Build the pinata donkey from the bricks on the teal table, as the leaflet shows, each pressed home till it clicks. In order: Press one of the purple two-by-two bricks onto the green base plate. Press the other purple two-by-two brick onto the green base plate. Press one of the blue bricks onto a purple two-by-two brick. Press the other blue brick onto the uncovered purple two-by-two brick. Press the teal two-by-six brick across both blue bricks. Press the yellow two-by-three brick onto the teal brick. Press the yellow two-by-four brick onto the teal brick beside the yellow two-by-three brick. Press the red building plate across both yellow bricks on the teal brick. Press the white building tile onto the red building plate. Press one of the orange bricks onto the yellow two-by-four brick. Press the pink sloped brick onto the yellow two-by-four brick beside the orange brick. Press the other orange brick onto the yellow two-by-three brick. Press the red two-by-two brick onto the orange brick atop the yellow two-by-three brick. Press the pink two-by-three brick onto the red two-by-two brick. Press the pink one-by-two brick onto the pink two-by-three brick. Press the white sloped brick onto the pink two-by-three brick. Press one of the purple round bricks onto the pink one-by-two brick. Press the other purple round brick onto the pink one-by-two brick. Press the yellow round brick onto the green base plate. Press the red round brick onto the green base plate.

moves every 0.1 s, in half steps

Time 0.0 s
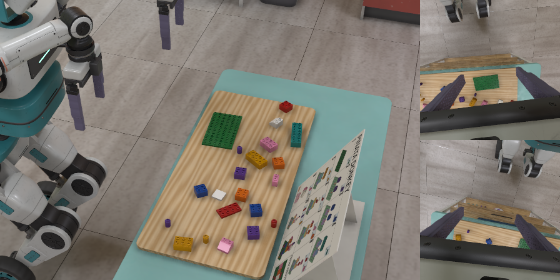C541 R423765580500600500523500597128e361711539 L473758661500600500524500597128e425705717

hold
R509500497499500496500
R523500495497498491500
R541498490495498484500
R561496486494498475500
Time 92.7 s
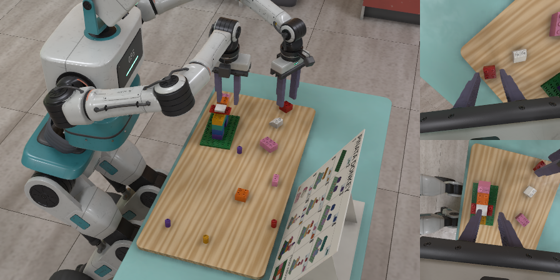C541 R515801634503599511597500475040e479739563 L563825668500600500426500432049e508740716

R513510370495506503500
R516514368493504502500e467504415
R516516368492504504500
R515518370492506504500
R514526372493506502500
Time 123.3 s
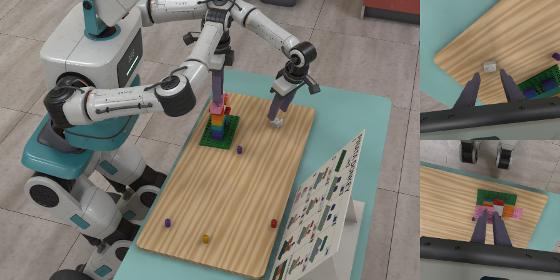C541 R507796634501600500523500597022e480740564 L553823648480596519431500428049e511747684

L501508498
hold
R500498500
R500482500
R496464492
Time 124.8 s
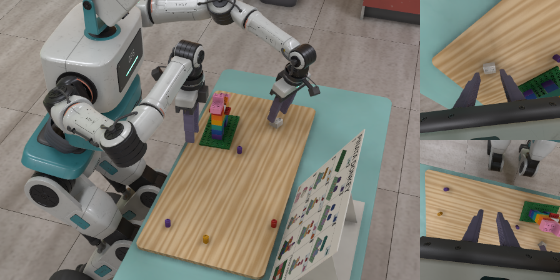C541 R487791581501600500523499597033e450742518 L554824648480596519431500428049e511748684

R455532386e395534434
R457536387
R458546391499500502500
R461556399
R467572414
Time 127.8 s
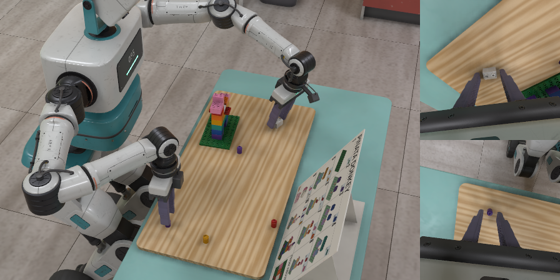C541 R473825541500600500523500597033e408760502 L553830648480596519431500427049e511751684

hold
hold
hold
hold
hold
hold
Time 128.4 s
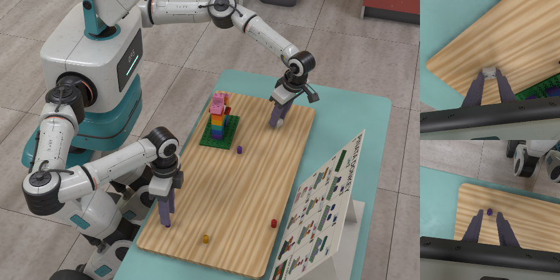C541 R473825541500600500523500597033e408760502 L553830648480596519431500427030e511751684

L506480496
L508458490500498500500
L502428480500486500500
L493408470500470500500
L469404465500444500500
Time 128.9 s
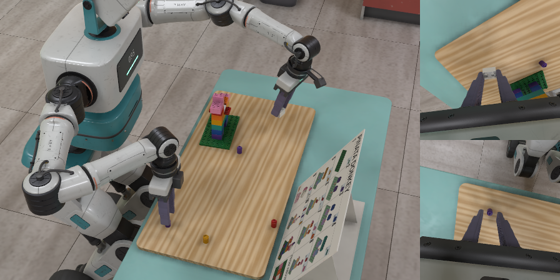C541 R473825541500600500523500597033e408760502 L553813643478596515445500417030e510746680

L444416467500424500500e492434537
L428428470499414502500
L419438471499408502500
L416446473499406502500
L416452473499406502500
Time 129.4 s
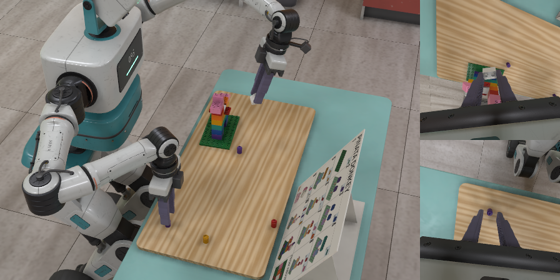C541 R473825541500600500523500597033e408760502 L533795635474596494524500403030e506728696

L418456475499406502500e460430571
L418460475499406502500e448428563
L417468477497406501500e441430552
L422476481499410502500
L434492485499422502500
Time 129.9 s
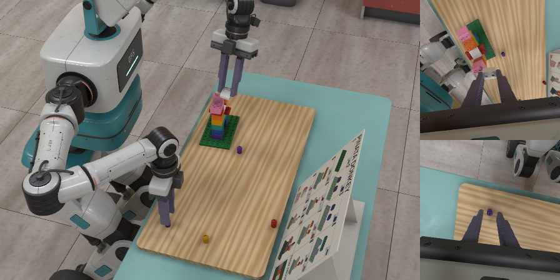C541 R473825541500600500523500597033e408760502 L511787628488596476589499455030e491708712

L447508487499438502500
L469522492499464502500
L488528498499486502500
L498522499
L500512500
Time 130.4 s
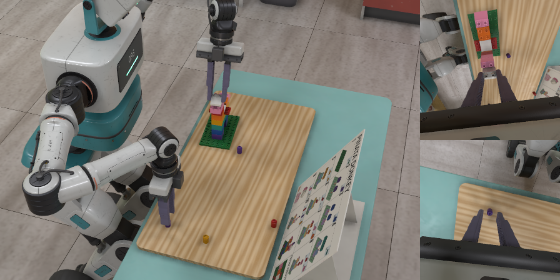C541 R473825541500600500523500597033e408760502 L506792627493596473597500477030e485703712

L500506500
L500504500
hold
L500502500
hold
hold
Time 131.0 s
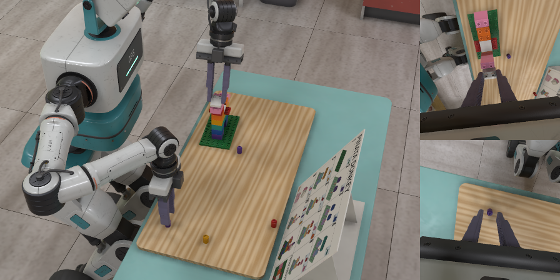C541 R473825541500600500523500597033e408760502 L506793627493596473597500477030e486703712

hold
L501502504
L501504509
hold
L499502502
L499504502
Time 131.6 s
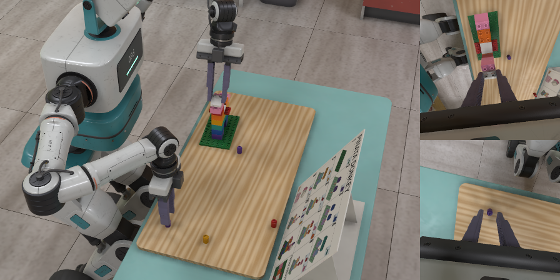C541 R473825541500600500523500597033e408760502 L506793628493596473597500477030e486703713

L499506502
L500506500
L500506500
hold
hold
L499512502
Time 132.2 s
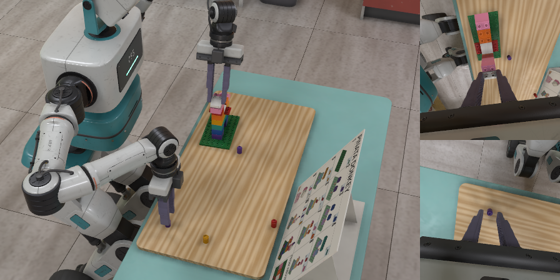C541 R473825541500600500523500597033e408760502 L506794628493596473597500477030e486704713

L499518504
L498522506
L498522508
L498524508
hold
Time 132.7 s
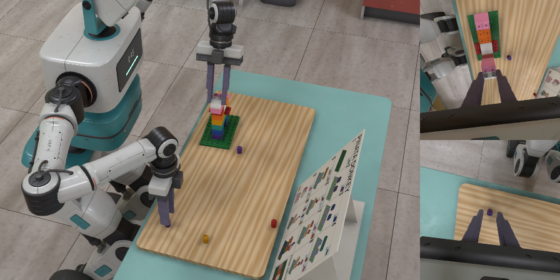C541 R472825541500600500523500597033e408760502 L506795628494596472597499477030e486704713

hold
L499512504
L499502502
L500500500
L500500500502500501510
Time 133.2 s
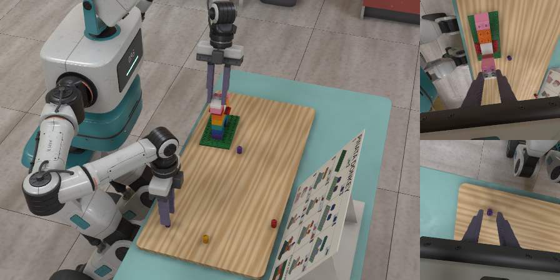C541 R473825541500600500523500597033e408760502 L506795628493596473597500477030e486704713

hold
hold
hold
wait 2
L500498500
L500488500
